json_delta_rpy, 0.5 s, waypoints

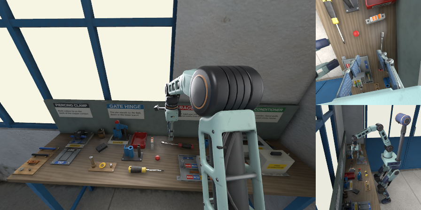R 535 50 1034, -1 -1 -100, 100 0 -1, 56. Base. Camera 11 134 1505, 89 -2 -47, -2 -100 0

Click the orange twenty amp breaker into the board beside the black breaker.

{"arm": {"position": {"x": 53.4, "y": 100.8, "z": -40.9}, "rotation": {"roll": 0.7, "pitch": -0.4, "yaw": 1.6}}}
